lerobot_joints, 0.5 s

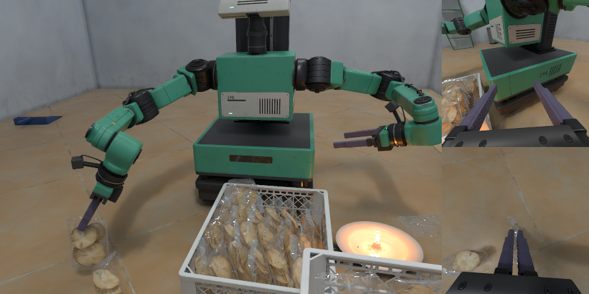R joints 69 38 -62 56 -146 89 83, 591 -363 164, 19 -54 -82, -94 -35 1, 6. L joints -66 60 62 116 147 -115 83, 170 281 261, -41 -87 -29, -91 42 4, 80. Torso joints 25. Camera 1188 156 622, -90 -24 -36, -24 97 -5
{"right_j1.pos": 68.9, "right_j2.pos": 37.7, "right_j3.pos": -62.0, "right_j4.pos": 56.4, "right_j5.pos": -146.4, "right_j6.pos": 88.7, "right_j7.pos": 83.4, "right_grip.pos": 8, "left_j1.pos": -65.8, "left_j2.pos": 59.5, "left_j3.pos": 62.1, "left_j4.pos": 116.1, "left_j5.pos": 147.4, "left_j6.pos": -115.3, "left_j7.pos": 83.4, "left_grip.pos": 100, "t1.pos": 25.4}

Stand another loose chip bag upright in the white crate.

{"right_j1.pos": 71.3, "right_j2.pos": 38.7, "right_j3.pos": -61.6, "right_j4.pos": 58.2, "right_j5.pos": -145.7, "right_j6.pos": 91.9, "right_j7.pos": 82.1, "right_grip.pos": 9, "left_j1.pos": -65.8, "left_j2.pos": 59.5, "left_j3.pos": 62.1, "left_j4.pos": 116.1, "left_j5.pos": 147.4, "left_j6.pos": -115.3, "left_j7.pos": 83.4, "left_grip.pos": 100, "t1.pos": 25.4}
